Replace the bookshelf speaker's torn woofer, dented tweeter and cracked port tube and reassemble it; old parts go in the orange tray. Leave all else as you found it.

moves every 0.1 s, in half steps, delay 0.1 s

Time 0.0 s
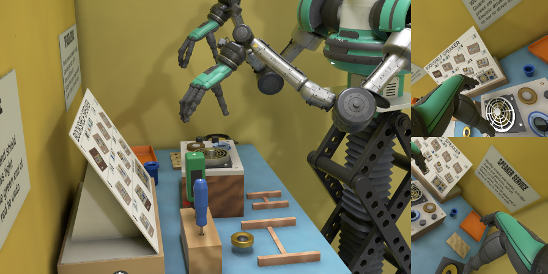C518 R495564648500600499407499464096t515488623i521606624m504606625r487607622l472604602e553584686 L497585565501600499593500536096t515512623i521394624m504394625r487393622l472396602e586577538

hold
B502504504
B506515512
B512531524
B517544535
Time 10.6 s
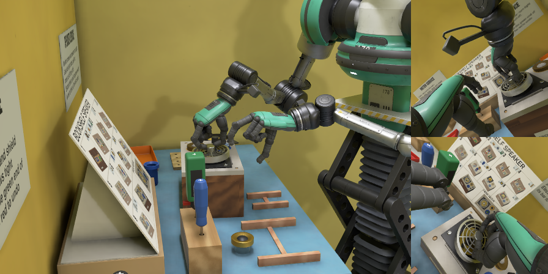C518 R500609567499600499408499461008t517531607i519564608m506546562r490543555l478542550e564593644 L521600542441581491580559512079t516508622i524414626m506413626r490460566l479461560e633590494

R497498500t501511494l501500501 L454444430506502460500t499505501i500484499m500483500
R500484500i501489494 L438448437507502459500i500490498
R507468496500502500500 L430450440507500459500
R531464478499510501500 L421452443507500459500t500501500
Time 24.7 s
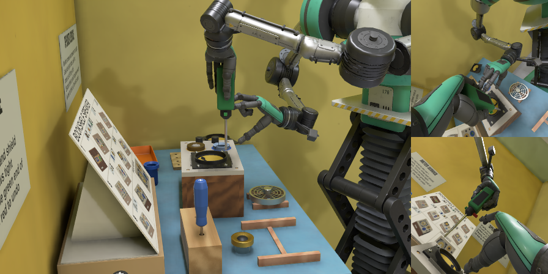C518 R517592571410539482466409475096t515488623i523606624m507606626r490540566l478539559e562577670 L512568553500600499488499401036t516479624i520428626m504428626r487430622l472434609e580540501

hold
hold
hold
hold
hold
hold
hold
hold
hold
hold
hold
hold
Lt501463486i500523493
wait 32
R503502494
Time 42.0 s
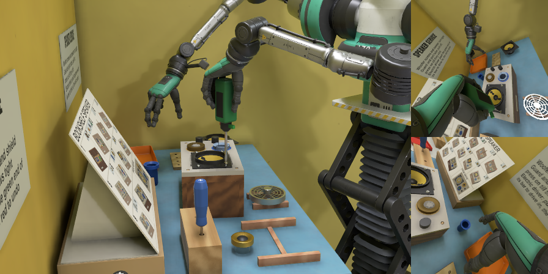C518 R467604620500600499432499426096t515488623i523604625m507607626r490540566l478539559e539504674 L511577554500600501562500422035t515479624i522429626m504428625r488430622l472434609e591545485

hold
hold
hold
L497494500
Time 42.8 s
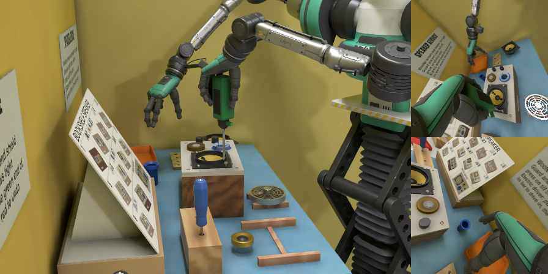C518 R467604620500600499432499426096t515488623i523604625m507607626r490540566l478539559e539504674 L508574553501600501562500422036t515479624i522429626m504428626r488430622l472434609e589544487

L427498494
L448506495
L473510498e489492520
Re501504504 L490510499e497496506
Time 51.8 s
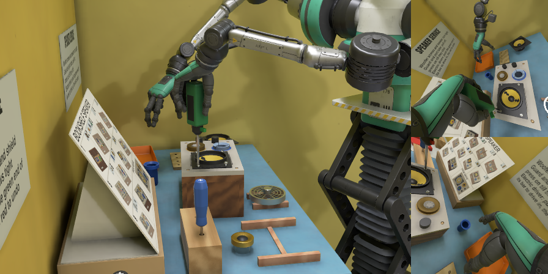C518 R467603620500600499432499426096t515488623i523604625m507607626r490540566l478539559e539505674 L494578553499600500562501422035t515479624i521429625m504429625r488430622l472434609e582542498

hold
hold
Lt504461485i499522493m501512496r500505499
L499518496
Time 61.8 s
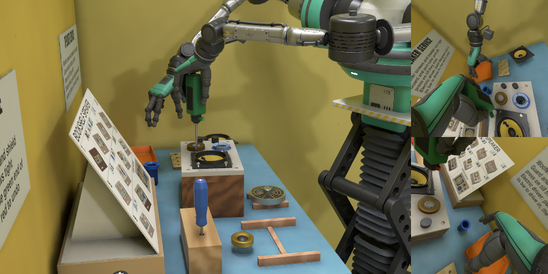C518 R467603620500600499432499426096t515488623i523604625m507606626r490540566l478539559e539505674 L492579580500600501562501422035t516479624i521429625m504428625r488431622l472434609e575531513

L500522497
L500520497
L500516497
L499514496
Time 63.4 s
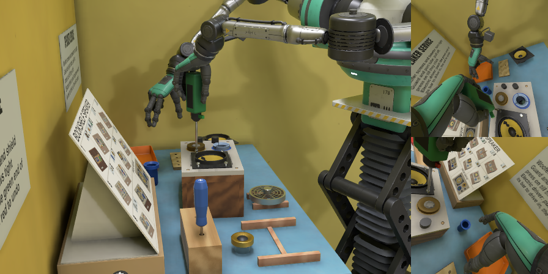C518 R467603620500600499432499426096t515488623i523604625m507606626r490540566l478539559e539505674 L492577580500600501562501422035t516479624i521428625m504429625r488431622l472434609e575530513

L499518499
L500516497
hold
hold
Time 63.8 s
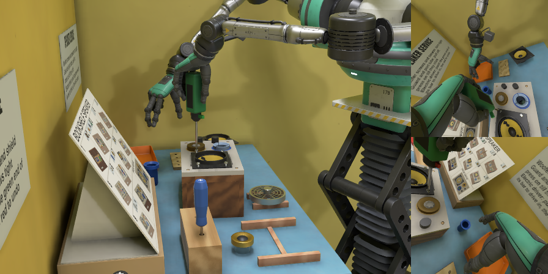C518 R467603620500600499432499426096t515488623i523604625m507606626r490540566l478539559e539505674 L492577580500600501562500422035t516479624i521428625m504429625r488431622l472434609e575530513

hold
hold
L499514499
hold
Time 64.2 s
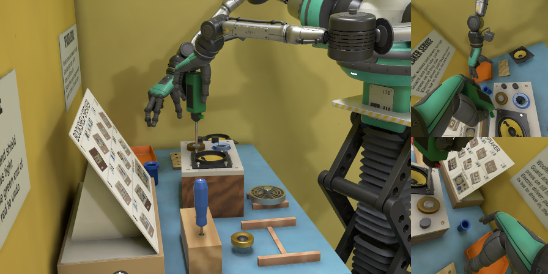C518 R467603620500600499432499426096t515488623i523604625m507607626r490540566l478539559e539505674 L492577580500600501562501422035t516479624i521428625m504429625r488431622l472434609e575530513

hold
hold
hold
L500512497
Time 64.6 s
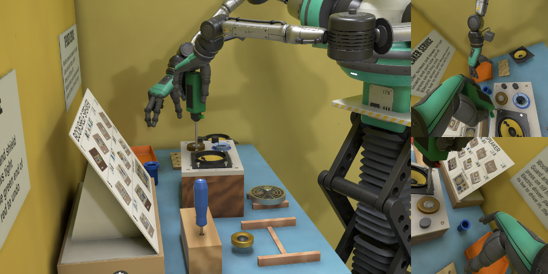C518 R467603620500600499432499426096t515488623i523604625m507606626r490540566l478539559e539505674 L491577580500600501562500422035t516479624i521428625m504429625r488431622l472434609e575530513

L500510497
hold
hold
hold
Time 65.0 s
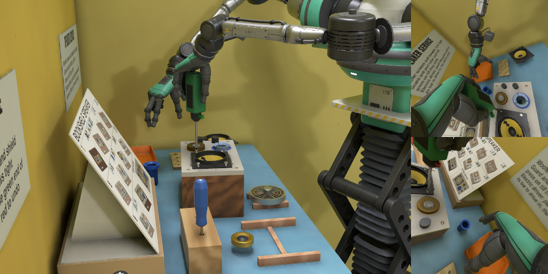C518 R467604620500600499432499426096t515488623i523604625m507606626r490540566l478539559e540505674 L491577579500600501562500422035t516479624i521428625m504429625r488431622l472434609e575530513

hold
hold
hold
hold
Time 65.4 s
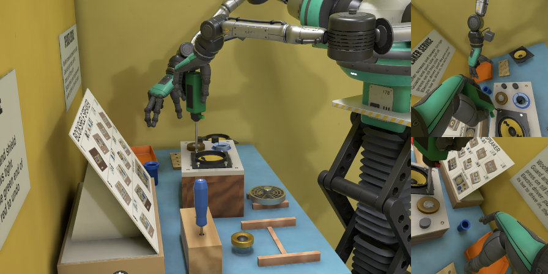C518 R467603620500600499432499426096t515488623i523604625m507606626r490540566l478539559e540505674 L491577579500600501562500422035t516479624i521428625m504429625r488431622l472434609e575530513

L504492499
L511476500
L534474503500500500500
L561484505e517484446
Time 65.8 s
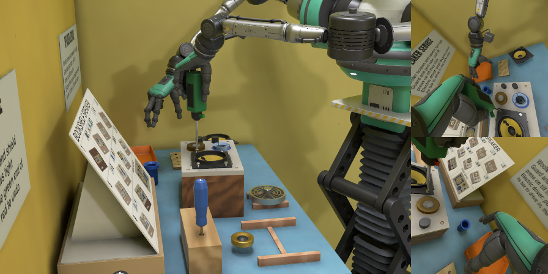C518 R467604620500600499432499426096t515488623i523604625m507607626r490540566l478539559e540505674 L493575579501600500562500422036t517479624i521428625m504429625r488431622l472434609e575529510

L578494505e523482438
L578496505e522482445
L557508503
L528514503
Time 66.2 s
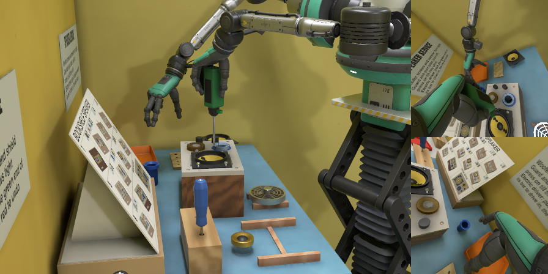C518 R467603620500600499432499426096t515488623i523604625m507607626r490540566l478539559e539505674 L506574580500600500562500422036t517479624i521428625m504429625r488431622l472434609e579526501

L507508501
L501504501
hold
hold
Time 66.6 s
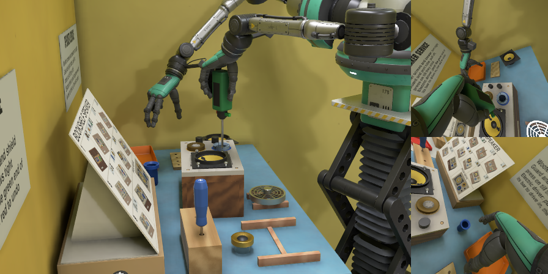C518 R467604620500600499432499426096t515488623i523604625m507606626r490540566l478539559e539505674 L509576580500600500562500422036t517479624i521428625m504429625r488431622l472434609e580527498

L503498500
hold
hold
hold
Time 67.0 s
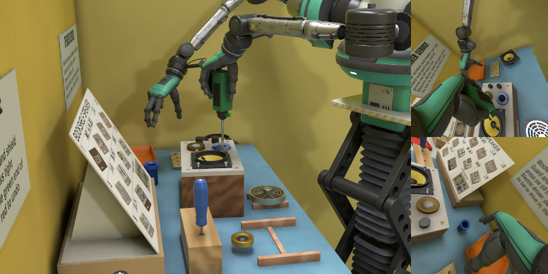C518 R467604620500600499432499426096t515488623i523604625m507606626r490540566l478539559e539505674 L509576580501600500562500422036t517479624i521428625m504429625r488431622l472434609e580527498

hold
hold
Lt501462486
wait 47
Lt500462486i500522494r500505499
hold
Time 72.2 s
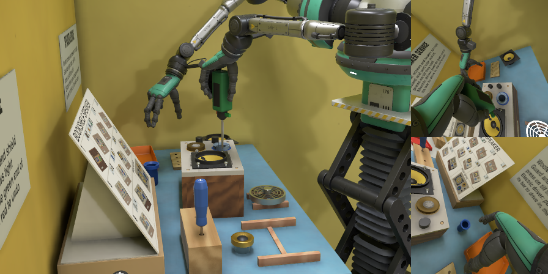C518 R467604620500600499432499426096t515488623i523604625m507607626r490540566l478539559e539505674 L509576580501600500562500422036t516479624i521428625m504429625r488431622l472434609e580527498

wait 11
Lt502462486m500513496r501506498
hold
hold
hold
hold
hold
hold
hold
hold
hold
Lt503462486
hold
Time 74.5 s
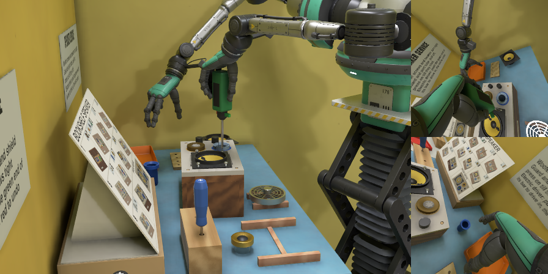C518 R467604620500600499432499426096t515488623i523604625m507607626r490540566l478539559e539505674 L509576580501600500562500422036t516479624i522428626m504428626r487431622l472434609e580527498

hold
L500500500
L500504500
L500516500
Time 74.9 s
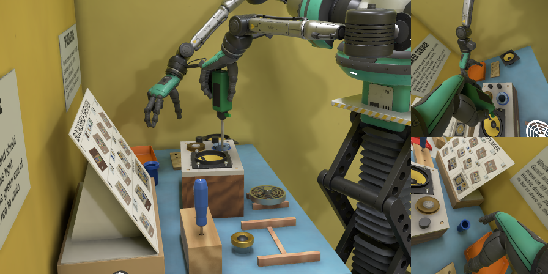C518 R467604620500600499432499426096t515488623i523604625m507606626r490540566l478539559e539505674 L509576580501600500562500422036t516479624i522428626m504428626r487431622l472434609e580527498

L500530500
L501528501
L501524499
hold
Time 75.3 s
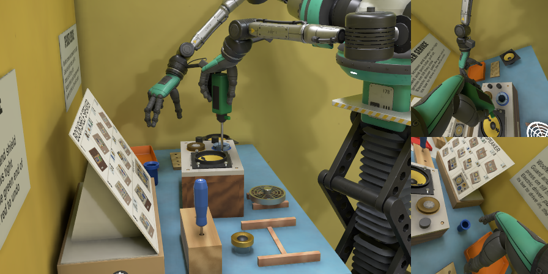C518 R467603620500600499432499426096t515488623i523604625m507607626r490540566l478539559e539505674 L509578581500600501562501422035t516479624i522428626m504428625r487432621l472434609e580529499

hold
L499524496500500497500
hold
L501522496
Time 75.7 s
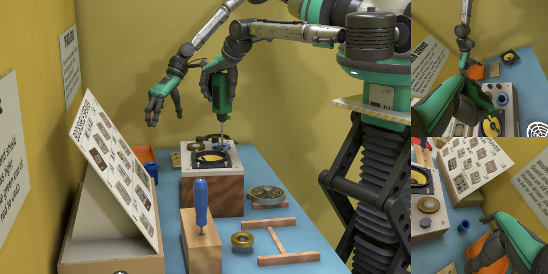C518 R467604620500600499432499426096t515488623i523604625m507606626r490540566l478539559e539505674 L509578581500600501562501422035t516479624i522428626m504428625r487432621l472434609e580529498

L500520497
L499518496
L499516496
L499516496
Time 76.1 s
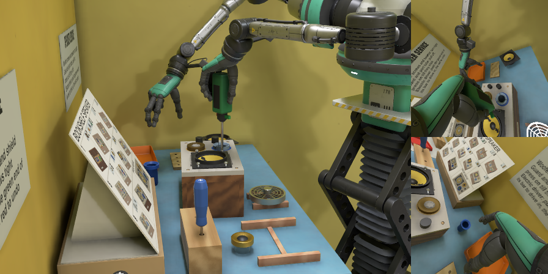C518 R467603620500600499432499426096t515488623i523604625m507606626r490540566l478539559e539505674 L509578581500600501562501422035t516479624i522428626m504428625r487432621l472434609e580529499

L500516497
L500516497
hold
L500516497
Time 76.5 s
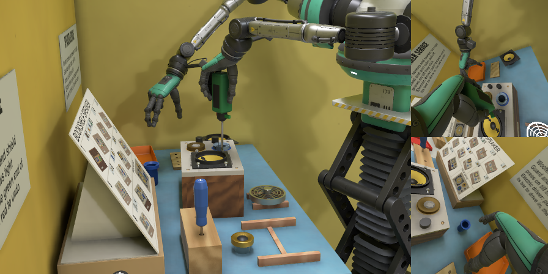C518 R467603620500600499432499426096t515488623i523604625m507606626r490540566l478539559e539505674 L509577581500600501562501422035t516479624i522428626m504428625r487432621l472434609e580529498

hold
hold
hold
L500518497
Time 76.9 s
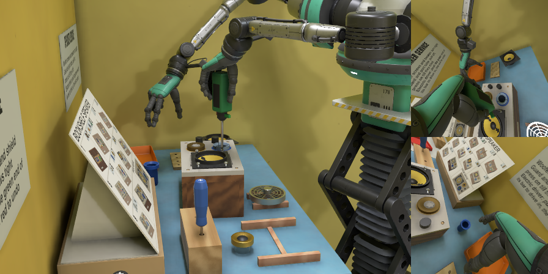C518 R467603620500600499432499426096t515488623i523604625m507607626r490540566l478539559e539505674 L509577581500600501562501422035t516479624i522428626m504428625r487432621l472434609e580528498

L500518497
L500518497
L500518497
hold
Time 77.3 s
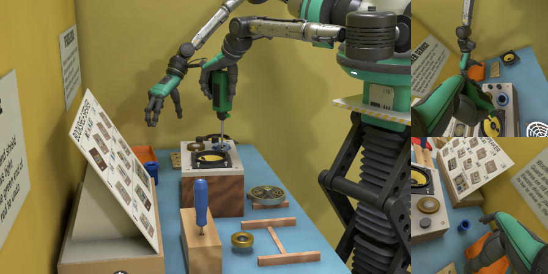C518 R467603620500600499432499426096t515488623i523604625m507607626r490540566l478539559e539505674 L509577581500600501562501422035t516479624i522428626m504428625r487432621l472434609e580528498

hold
L500516497
hold
hold
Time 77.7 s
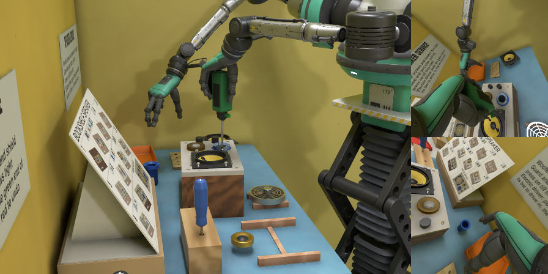C518 R467603620500600499432499426096t515488623i523604625m507606626r490540566l478539559e539505674 L509577581500600501562501422035t516479624i522428626m504428625r487432621l472434609e580528498

hold
L500514497
hold
hold
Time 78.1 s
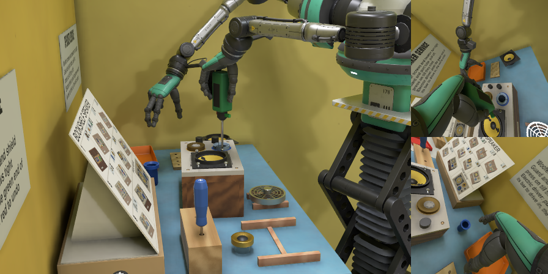C518 R467603620500600499432499426096t515488623i523604625m507607626r490540566l478539559e539505674 L509577581500600501562501422035t516479624i522428626m504428625r487432621l472434609e580528498

hold
hold
L499512499
hold
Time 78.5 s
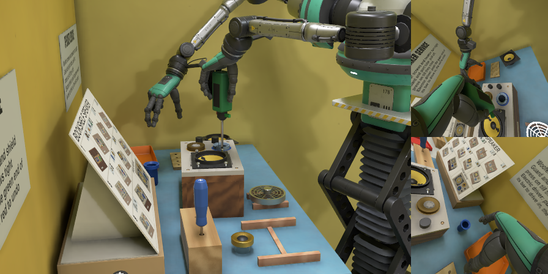C518 R467603620500600499432499426096t515488623i523604625m507606626r490540566l478539559e539505674 L509577581500600501562501422035t516479624i522428626m504428625r487432621l472434609e580528498

hold
L501512499
hold
hold
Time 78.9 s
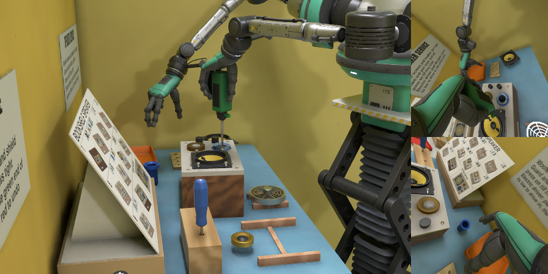C518 R467604620500600499432499426096t515488623i523604625m507606626r490540566l478539559e539505674 L509577581500600501562501422035t516479624i522428626m504428625r487432621l472434609e580528498

hold
hold
hold
hold
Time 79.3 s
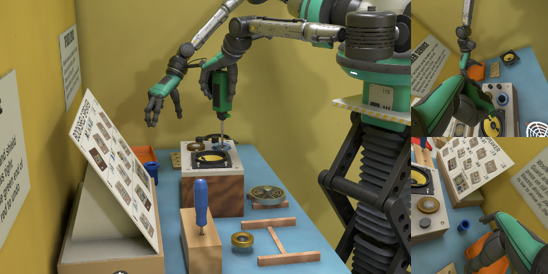C518 R467603620500600499432499426096t515488623i523604625m507606626r490540566l478539559e539505674 L509577581500600501562501422035t516479624i522428626m504428625r487432621l472434609e580528498

L500498497
L500488497
L500480500
L501478501
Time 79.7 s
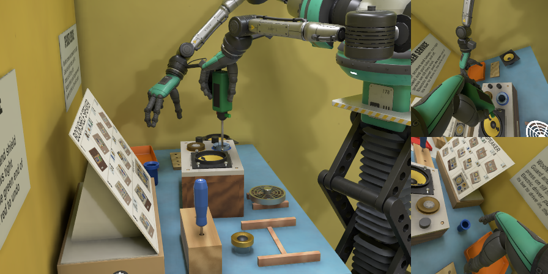C518 R467604620500600499432499426096t515488623i523604625m507607626r490540566l478539559e539505674 L509576580501600501562500422036t516479624i522428626m504428626r487432621l472434609e580528498

L503484500
hold
hold
hold
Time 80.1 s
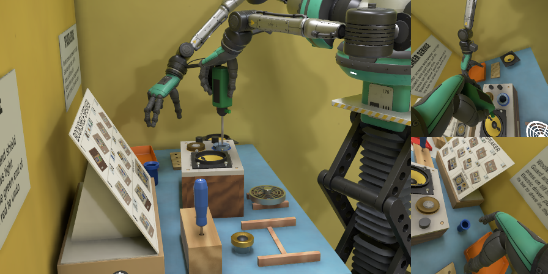C518 R467604620500600499432499426096t515488623i523604625m507606626r490540566l478539559e539505674 L509573580501600501562500422036t516479624i522428626m504428626r487432621l472434609e580527498

hold
L500498500
L500498500
hold
L500498500
hold
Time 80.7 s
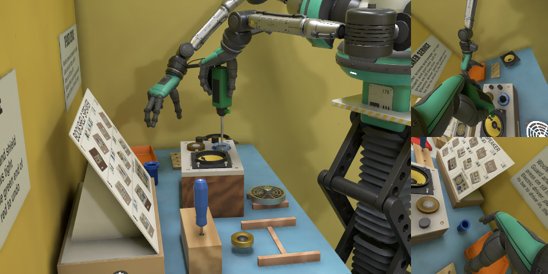C518 R467604620500600499432499426096t515488623i523604625m507607626r490540566l478539559e539505674 L509574580501600501562500422036t516479624i522428626m504428626r487432621l472434609e580527498

hold
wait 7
L510490487e507488484
L521482470e517484466
L536482445499500501500e532488444
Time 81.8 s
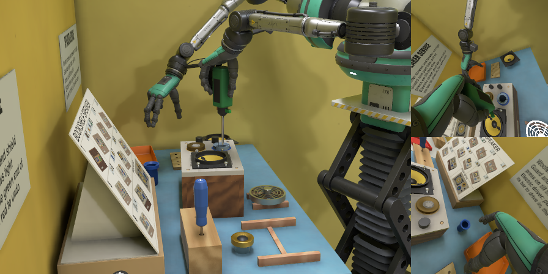C518 R467604620500600499432499426096t515488623i523604625m507606626r490540566l478539559e540505674 L511573578501600501562500422036t516479624i522428626m504428626r487432621l472434609e581525495

L547486425e546494430
L557494410497500500500e559500420
L562496406e568498421
L561502409e571504427
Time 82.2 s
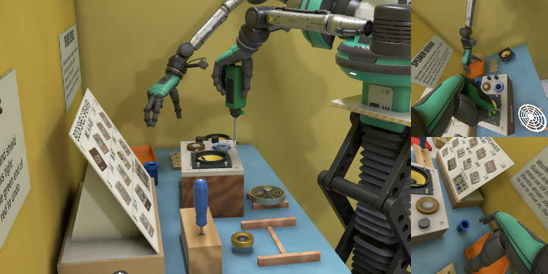C518 R467604620501600499432500426096t515488623i523604625m507606626r490540566l478539559e539505674 L521571561500600500562500422036t516479624i522428626m504428626r487432621l472434609e592525480

L554496416e568502438
L544506434499500499500e554508455
L529498455497500500500e541502471
L516496479e517498489
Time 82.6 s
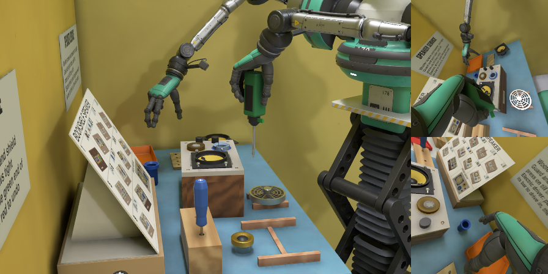C518 R467604620500600499432499426096t515488623i523604625m507607626r490540566l478539559e540505674 L529571548500600500562500422036t516479624i522428626m504428626r487432621l472434609e602526470

Le507496496
hold
hold
hold
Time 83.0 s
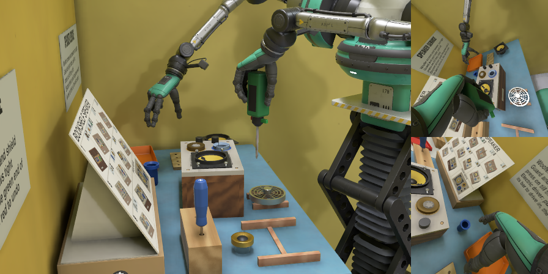C518 R467603620500600499432499426096t515488623i523604625m507607626r490540566l478539559e539505674 L530571546500600499562499422036t516479624i522428626m504428626r487432621l472434609e605525469

hold
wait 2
R499498496499500501500
R496496490497498506500 L500498500
R493494482493496510500
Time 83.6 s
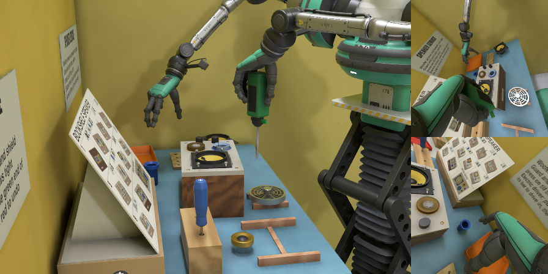C518 R467604620500600498432499426096t515488623i523604625m507607626r490540566l478539559e539505674 L531571546500600499562499422036t516479624i522428626m504428626r487432621l472434609e605526469

R490490473490494515500e504518510
R485486467487494521500e504522510
R479482462486494525500e504530513
R475478457486494528500e503538514
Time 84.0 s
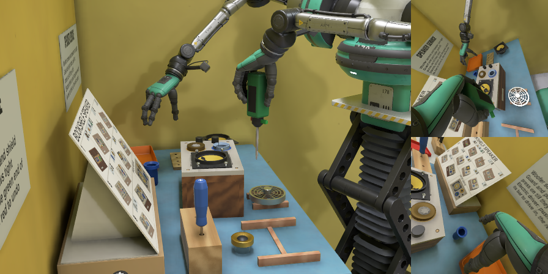C518 R463601614488599491436485424096t515488623i523604625m507607626r490540566l478539559e540510677 L530572546500600499562499422036t516479624i522428626m504428626r487432621l472434609e605526469

R472474457486496531500e507536516
R469472460487500535500
R466472463490504538500
R466470466494508537500e503556511
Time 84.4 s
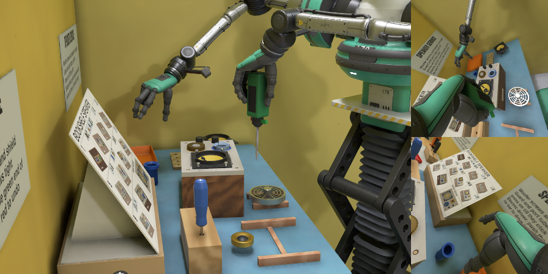C518 R457596606469593482442467425096t515488623i523604625m507607626r490540566l478539559e541516679 L531572546500600499562499422036t516479624i522428626m504428626r487432621l472434609e605526469

R469472471500512534500e504558507
R472476477505514531500e506564506
R476486481510516527500e506570503
R483488483514516520500
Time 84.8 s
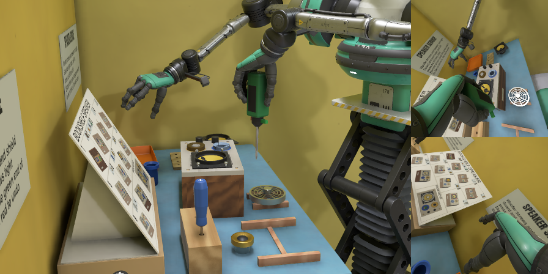C518 R450590601446583485446453430096t515488623i523604625m507607626r490540566l478539559e542527680 L531572546500600499562499422036t516479624i522428626m504428626r487432621l472434609e605526469

R492500486518518510500
R503510483520516500500e500570486
R519522479521512487500e502578479
R536536473523508475500e502578473
